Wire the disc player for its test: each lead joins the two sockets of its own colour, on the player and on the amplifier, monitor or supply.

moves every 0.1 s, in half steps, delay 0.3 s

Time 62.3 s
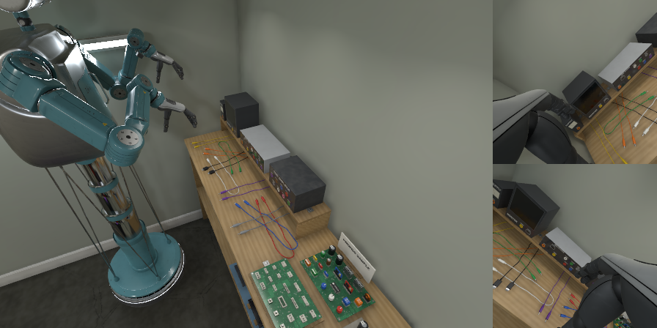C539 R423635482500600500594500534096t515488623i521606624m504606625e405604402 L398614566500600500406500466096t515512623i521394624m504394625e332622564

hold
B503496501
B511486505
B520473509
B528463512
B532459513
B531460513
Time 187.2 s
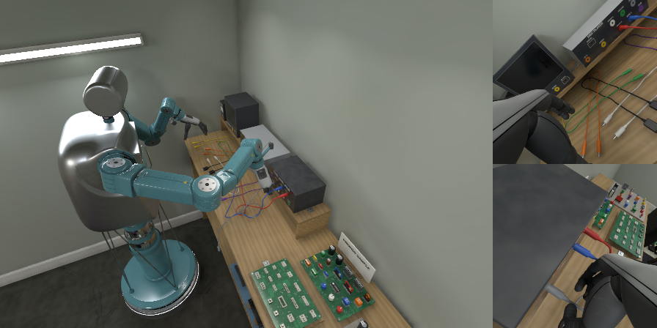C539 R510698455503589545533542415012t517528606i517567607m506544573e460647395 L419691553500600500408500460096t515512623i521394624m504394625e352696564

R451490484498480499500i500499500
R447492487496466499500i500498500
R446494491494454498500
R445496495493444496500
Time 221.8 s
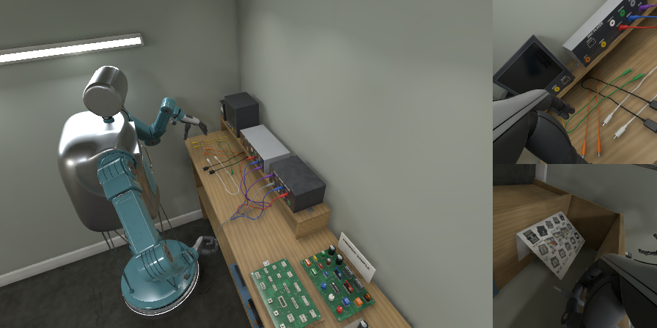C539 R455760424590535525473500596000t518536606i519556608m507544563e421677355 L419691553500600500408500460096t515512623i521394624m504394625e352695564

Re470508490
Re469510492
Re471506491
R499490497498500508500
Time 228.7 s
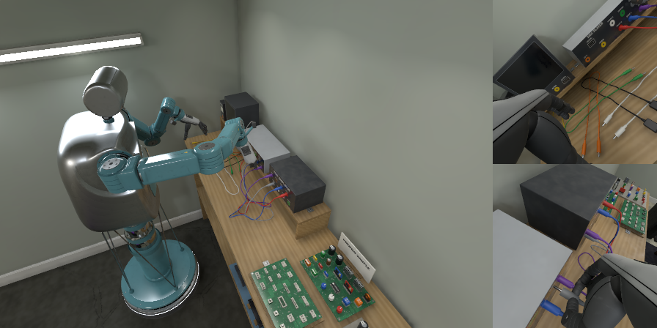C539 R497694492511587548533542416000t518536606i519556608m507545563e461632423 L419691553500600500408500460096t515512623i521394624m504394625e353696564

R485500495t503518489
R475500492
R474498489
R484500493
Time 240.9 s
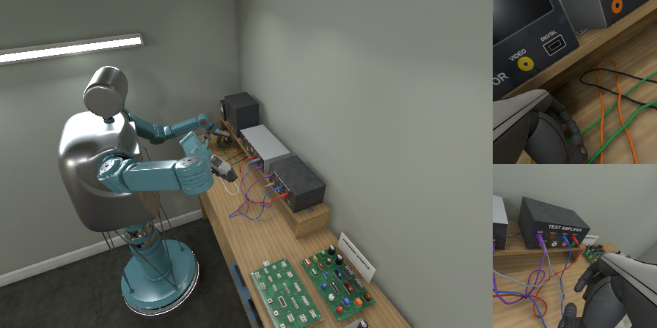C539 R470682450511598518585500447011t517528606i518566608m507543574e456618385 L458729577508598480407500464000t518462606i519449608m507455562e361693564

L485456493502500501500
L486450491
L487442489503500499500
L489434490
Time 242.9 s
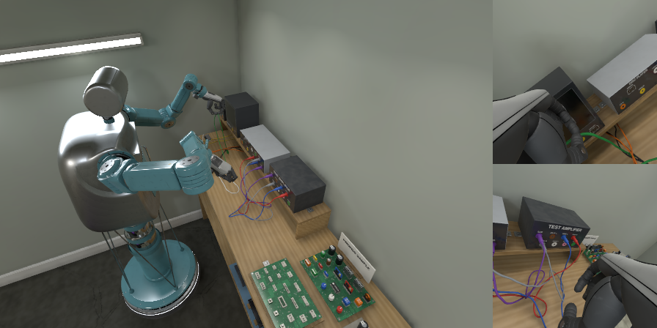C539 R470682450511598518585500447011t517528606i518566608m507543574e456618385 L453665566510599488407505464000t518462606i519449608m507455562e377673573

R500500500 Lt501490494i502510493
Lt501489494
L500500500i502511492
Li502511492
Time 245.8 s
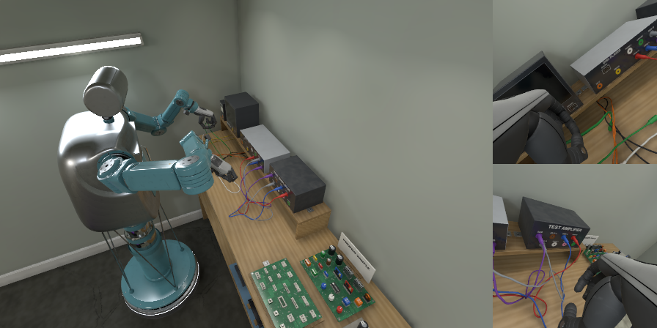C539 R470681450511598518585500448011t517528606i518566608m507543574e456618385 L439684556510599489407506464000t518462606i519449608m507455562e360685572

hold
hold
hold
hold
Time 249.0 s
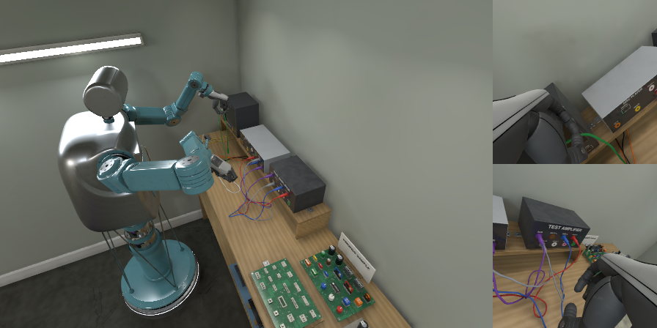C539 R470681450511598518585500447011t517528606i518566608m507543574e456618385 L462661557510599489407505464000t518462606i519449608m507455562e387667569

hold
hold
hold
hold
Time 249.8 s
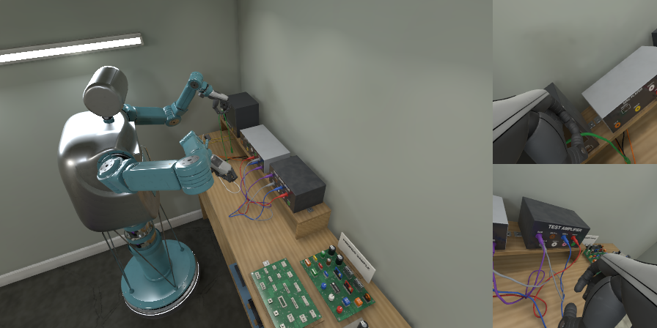C539 R470681450511598518585500447011t517528606i518566608m507543574e456618385 L462661557510599489407505464000t518462606i519449608m507455562e387667569

hold
hold
hold
hold
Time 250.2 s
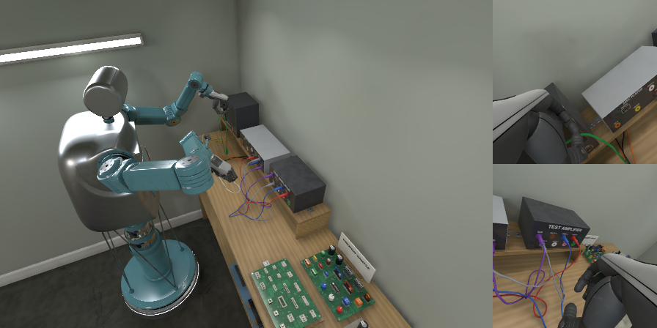C539 R470681450511598518585500448011t517528606i518566608m507543574e456618385 L462661557510599489407505464000t518462606i519449608m507455562e387667569

hold
hold
hold
hold
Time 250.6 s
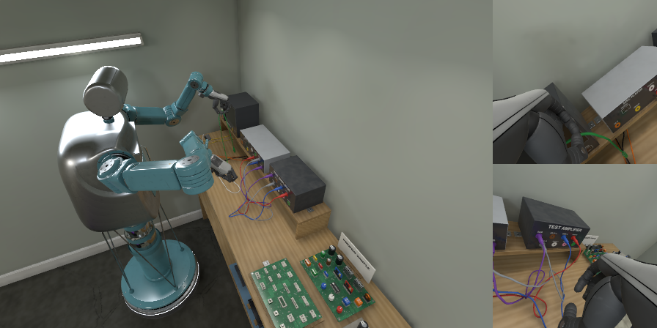C539 R470681450511598518585500448011t517528606i518566608m507543574e456618385 L462661557510599489407505464000t518462606i519449608m507455562e387667569

hold
hold
hold
hold
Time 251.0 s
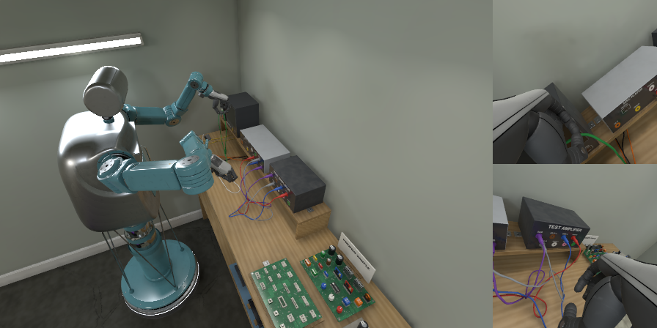C539 R470681450511598518585500448011t517528606i518566608m507543574e456618385 L462661557510599489407505464000t518462606i519449608m507455562e387667569

hold
hold
hold
hold
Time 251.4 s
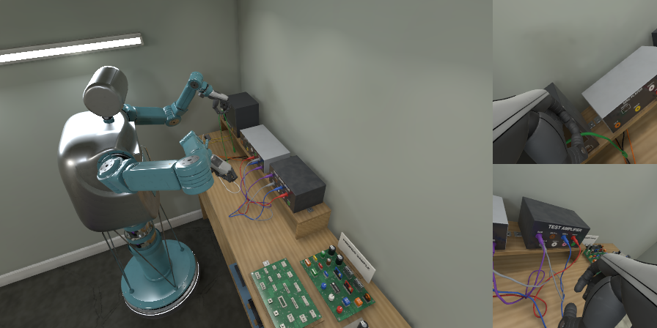C539 R470681450511598518585500447011t517528606i518566608m507543574e456618385 L462661557510599489407505464000t518462606i519449608m507455562e387667569

hold
hold
hold
hold
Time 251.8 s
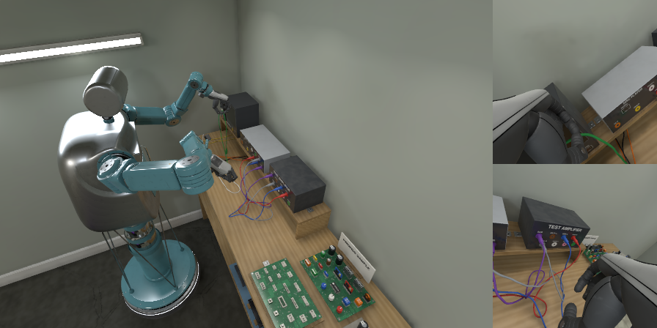C539 R470681450511598518585500448011t517528606i518566608m507543574e456618385 L462661557510599489407505464000t518462606i519449608m507455562e387667569

hold
hold
hold
hold
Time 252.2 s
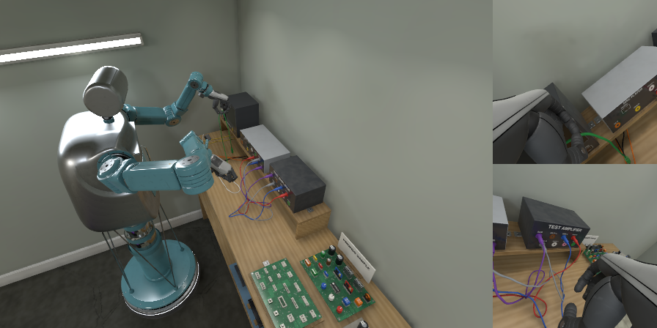C539 R470681450511598518585500448011t517528606i518566608m507543574e456618385 L462661557510599489407505464000t518462606i519449608m507455562e387667569

hold
hold
hold
hold
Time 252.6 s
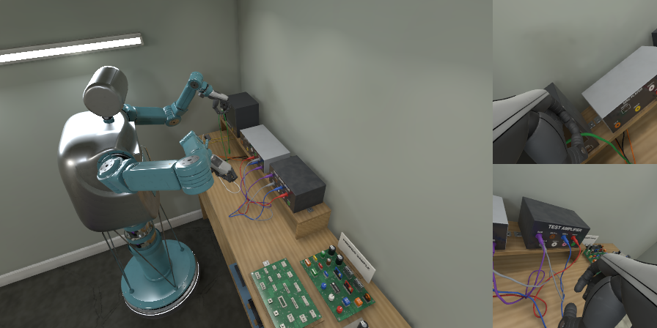C539 R470681450511598518585500448011t517528606i518566608m507543574e456618385 L462661557510599489407505464000t518462606i519449608m507455562e387667569

hold
hold
hold
hold
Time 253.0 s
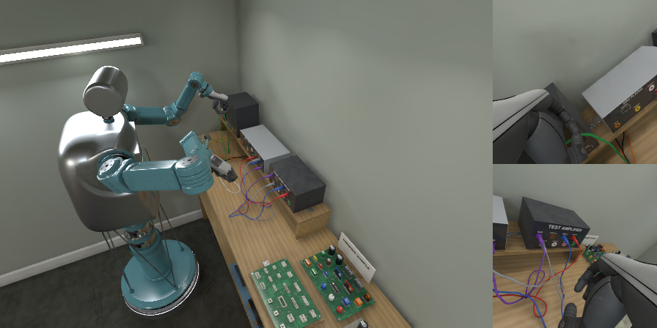C539 R470681450511598518585500448011t517528606i518566608m507543574e456618385 L462661557510599489407505464000t518462606i519449608m507455562e387667569

hold
hold
hold
hold
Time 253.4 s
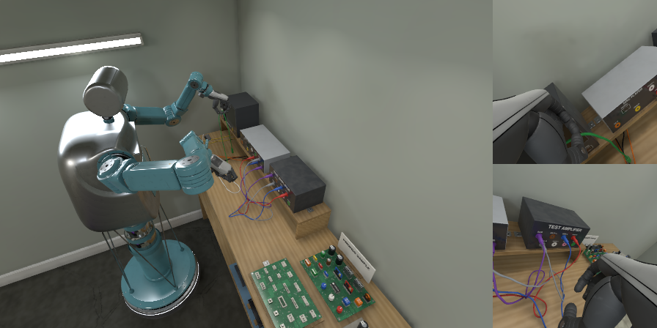C539 R470681450511598518585500448011t517528606i518566608m507543574e456618385 L462661557510599489407505464000t518462606i519449608m507455562e387667569

hold
hold
hold
hold
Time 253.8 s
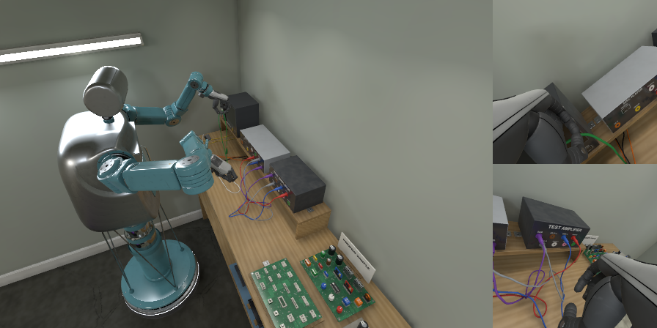C539 R470681450511598518585500448011t517528606i518566608m507543574e456618385 L462661557510599489407505464000t518462606i519449608m507455562e387667569

hold
hold
hold
hold
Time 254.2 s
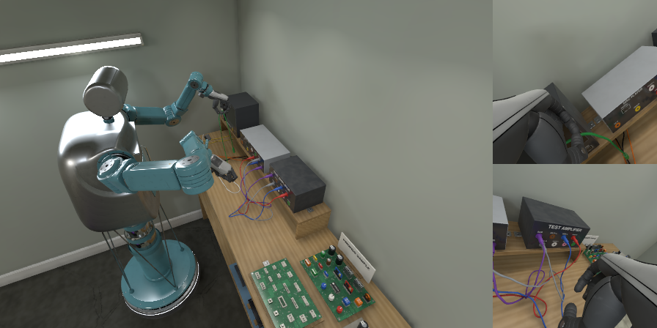C539 R470681450511598518585500447011t517528606i518566608m507543574e456618385 L462661557510599489407505464000t518462606i519449608m507455562e387667569

hold
hold
hold
hold
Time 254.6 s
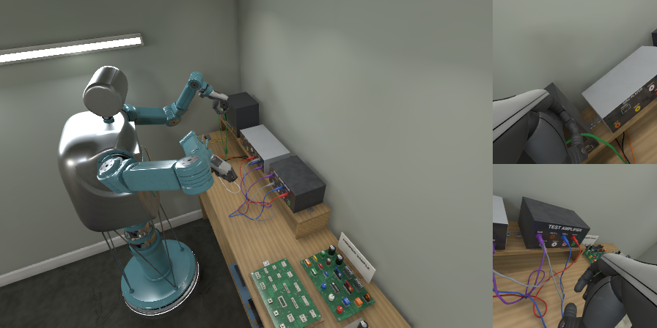C539 R470681450511598518585500448011t517528606i518566608m507543574e456618385 L462661557510599489407505464000t518462606i519449608m507455562e387667569

hold
hold
hold
hold
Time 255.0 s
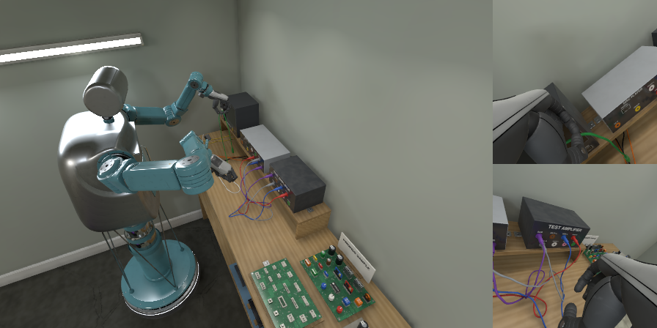C539 R470681450511598518585500448011t517528606i518566608m507543574e456618385 L462661557510599489407505464000t518462606i519449608m507455562e387667569

hold
hold
hold
hold
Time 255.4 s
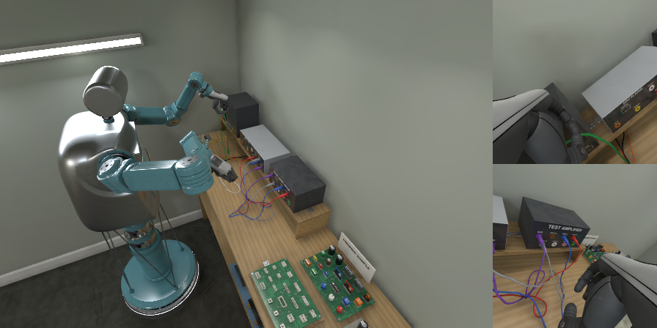C539 R470681450511598518585500447011t517528606i518566608m507543574e456618385 L462661557510599489407505464000t518462606i519449608m507455562e387667569

hold
hold
hold
hold
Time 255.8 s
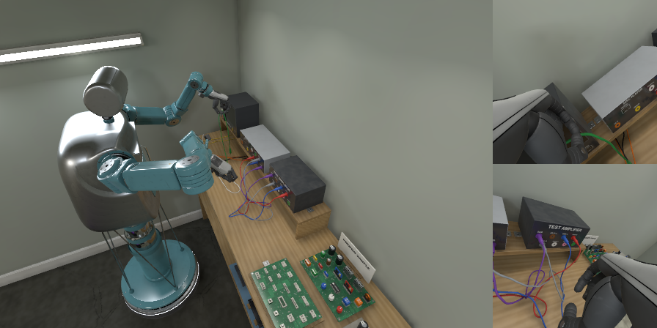C539 R470681450511598518585500448011t517528606i518566608m507543574e456618385 L462661557510599489407505464000t518462606i519449608m507455562e387667569

hold
hold
hold
hold
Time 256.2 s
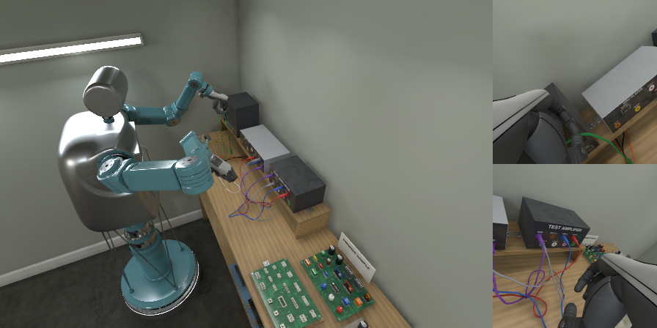C539 R470681450511598518585500448011t517528606i518566608m507543574e456618385 L462661557510599489407505464000t518462606i519449608m507455562e387667569

hold
hold
hold
hold
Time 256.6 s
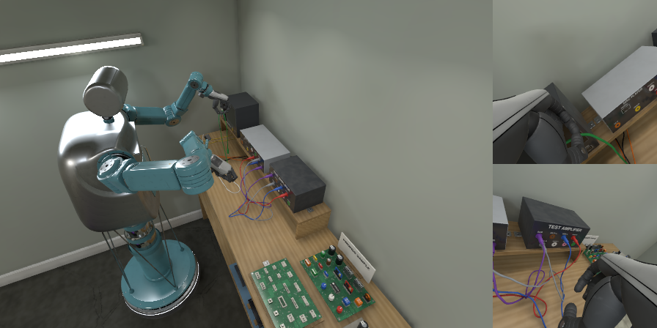C539 R470681450511598518585500448011t517528606i518566608m507543574e456618385 L462661557510599489407505464000t518462606i519449608m507455562e387667569

hold
hold
hold
hold
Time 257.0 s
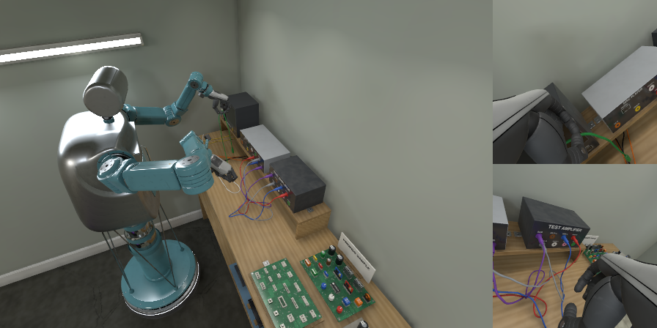C539 R470681450511598518585500448011t517528606i518566608m507543574e456618385 L462661557510599489407505464000t518462606i519449608m507455562e387667569

hold
hold
hold
hold
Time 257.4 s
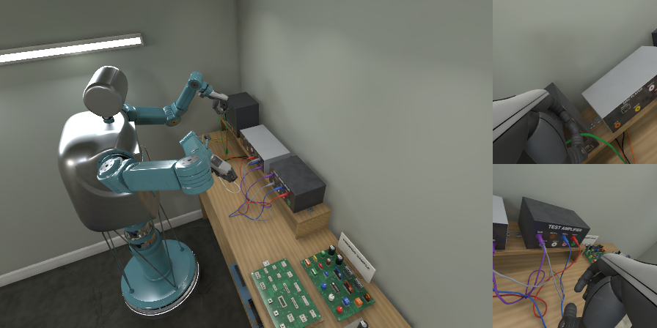C539 R470681450511598518585500448011t517528606i518566608m507543574e456618385 L462661557510599489407505464000t518462606i519449608m507455562e387667569

hold
hold
hold
hold
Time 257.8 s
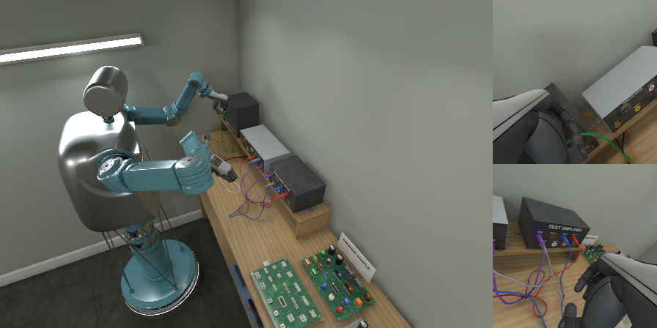C539 R470681450511598518585500448011t517528606i518566608m507543574e456618385 L462661557510599489407505464000t518462606i519449608m507455562e387667569

hold
hold
hold
L502498492
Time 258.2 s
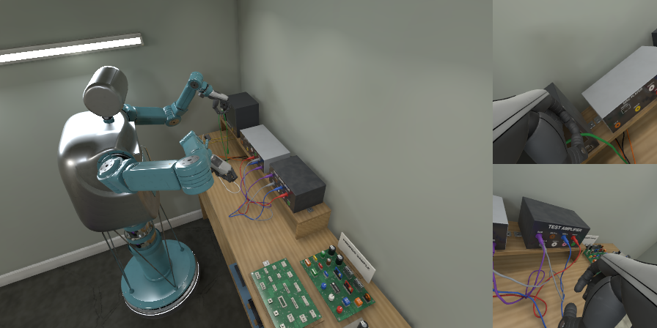C539 R470681450511598518585500448011t517528606i518566608m507543574e456618385 L462661557510599489407505464000t518462606i519449608m507455562e387667569

L508498482
L515500467
L519500454
L526504439
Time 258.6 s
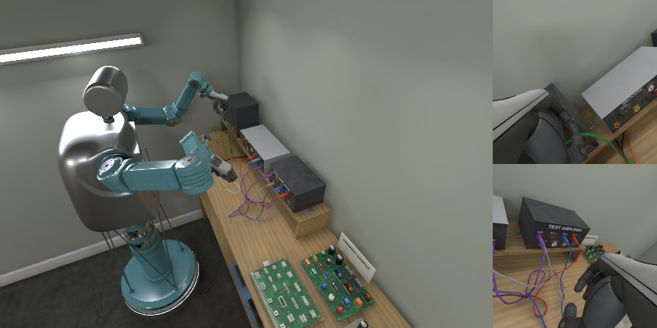C539 R470681450511598518585500447011t517528606i518566608m507543574e456618385 L462661556510599489407505464000t518462606i519449608m507455562e387667569

L529506432
L531510426
L531514424e527492469
L532518426e521482482
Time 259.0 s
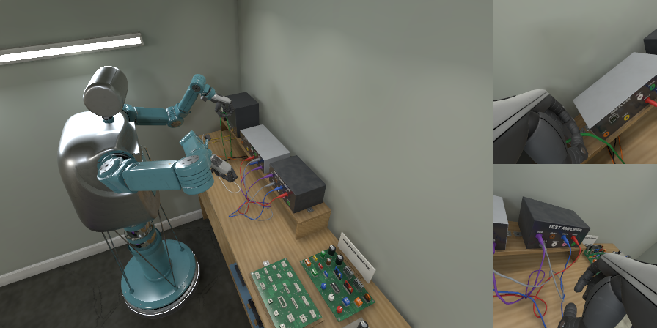C539 R470681450511598518585500447011t517528606i518566608m507543574e456618385 L467661545509599489407505464000t518462606i519449608m507455562e392666564

L529520430t500494497e518476489
L527518437t501493496i502507495e516478489
L524516447t501491495i502508494e514482490
L517512461t501490495i502509494e511486491
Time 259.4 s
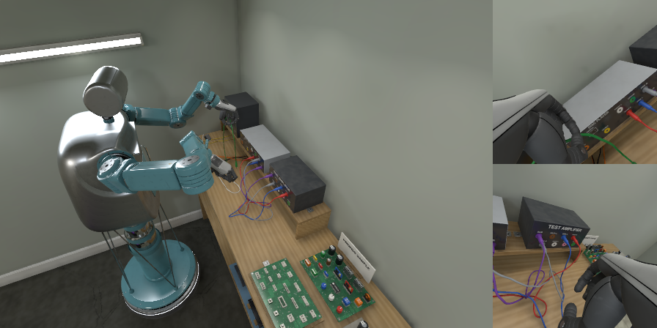C539 R470681450511598518585500447011t517528606i518566608m507543574e456618385 L474664530510599489407505464000t518462606i519449608m507455562e398665557

L510510476t500494497i501506496e506490496
L505514491e498496506
L498520506e491502516
L491524527e479510527
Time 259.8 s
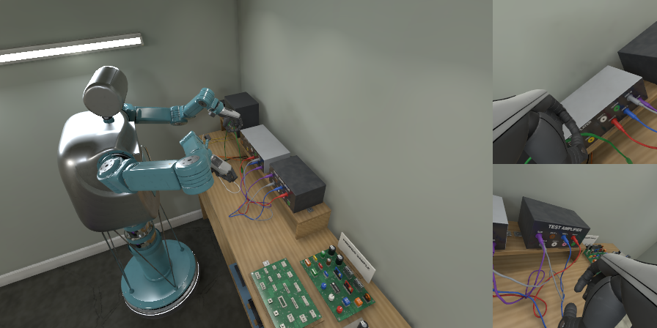C539 R470682450511598518585500447011t517528606i518566608m507543574e456618385 L478668520510599489407505464000t518462606i519449608m507455562e401660555

L483522545
L475524563
L469528576
L465538587
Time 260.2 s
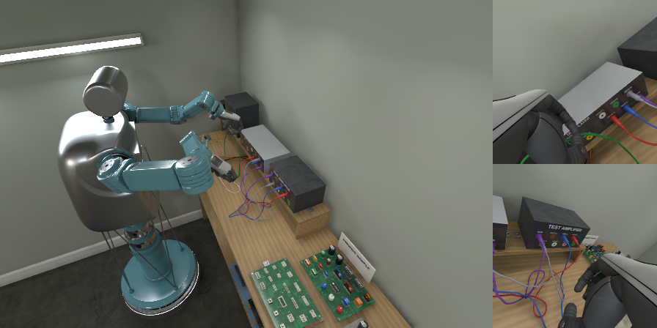C539 R470681450511598518585500448011t517528606i518566608m507543574e456618385 L477672522510599489407505464000t518462606i519449608m507455562e399661558

L463548593
L463560595e422538544
L461572593
L463586587
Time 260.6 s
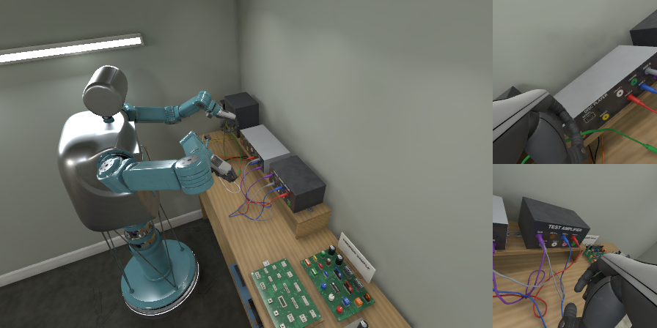C539 R470681450511598518585500448011t517528606i518566608m507543574e456618385 L471679539510599489407505464000t518462606i519449608m507455562e389665567

L464594583t501493496i502507495
L467602575t501492495i502508494
L470606566t501490495i502509494
L474604555t501489494i502510493
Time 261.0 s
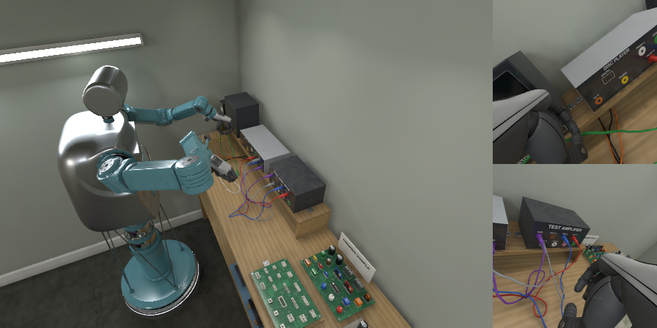C539 R470681450511598518585500448011t517528606i518566608m507543574e456618385 L463694558510599488407505465000t518462606i519449608m507455562e372673576

L479596546t501488494i503511492
L486580536t501490494i502510493
L491564527t500493496i501507495
L495544515t500495497i501506496
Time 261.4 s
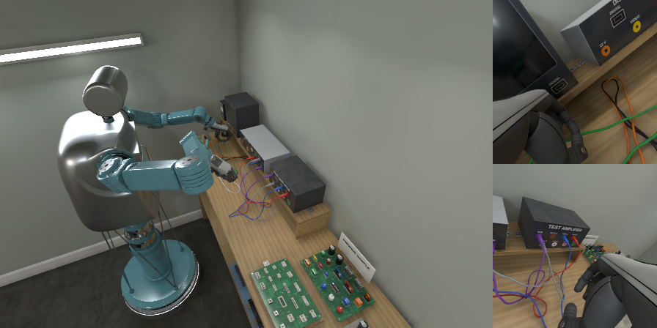C539 R470681450511598518585500448011t517528606i518566608m507543574e456618385 L457716571510599488407505465000t518462606i519449608m507455562e359678578

L498526508
L499510504t499498498i499502497m500501503
Lt499504499i499492499m500503505
L500500500t499509500i498486499m500502510
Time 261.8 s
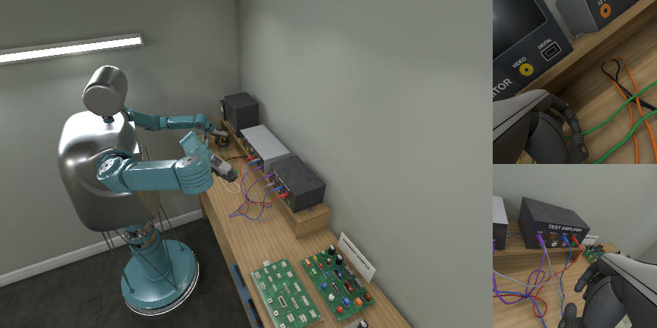C539 R470681450511598518585500447011t517528606i518566608m507543574e456618385 L455728576510599488407505465000t519462607i520449608m507455562e355682577

Lt499510501i497485500m500500506
Lt500507501i499491500m500499505
Lm500499504
hold
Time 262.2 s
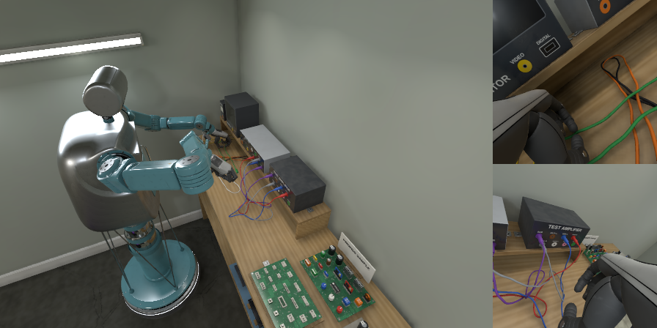C539 R470681450511598518585500447011t517528606i518566608m507543574e456618385 L455729576510599489407505464003t517467606i518440607m507457570e355682577

hold
hold
L500498500
L498496499
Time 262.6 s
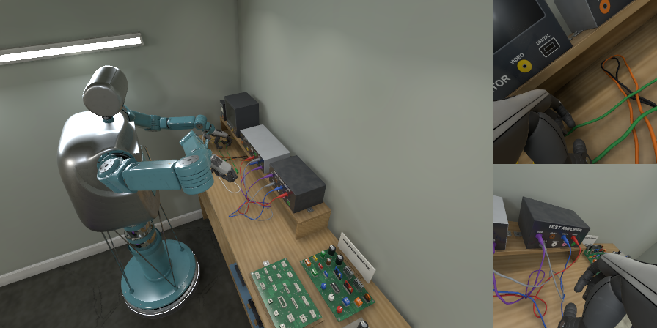C539 R470681450511598518585500448011t517528606i518566608m507543574e456618385 L455729576510599489407505464012t517472606i518434607m507456574e355682577

L496490499
L490480497
L487468494
L484460493
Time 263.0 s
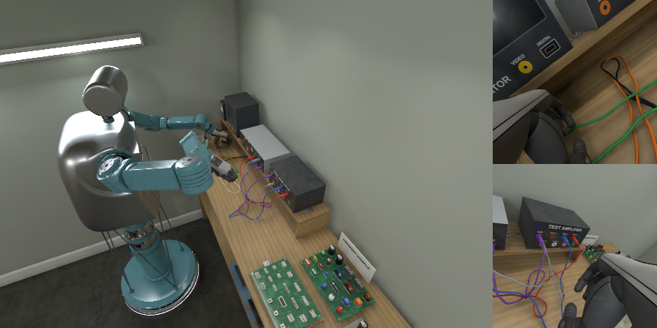C539 R470681450511598518585500448011t517528606i518566608m507543574e456618385 L455728576510599489407505464012t518472606i518434607m507456575e355682577

L480456489e483480520
L473442485
L470428477
L461418471
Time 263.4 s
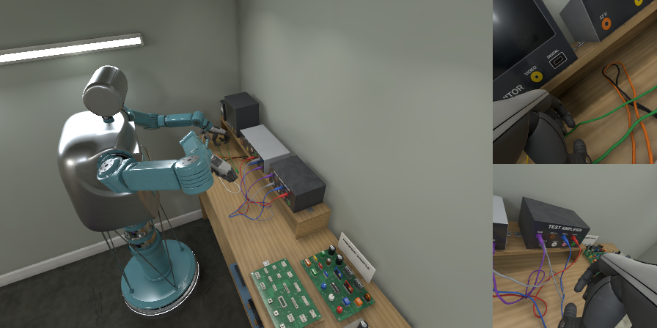C539 R470681450511598518585500448011t517528606i518566608m507543574e456618385 L452721575510599489407505464012t518472606i518434607m507456575e352680579

L457414463
L457416459
L499502502
hold
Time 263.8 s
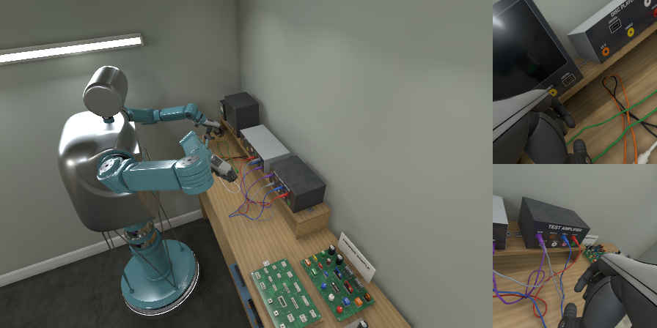C539 R470681450511598518585500448011t517528606i518566608m507543574e456618385 L445706570510599489407506464012t518472606i518434607m507456575e348675583

hold
hold
hold
L505494485502498501500
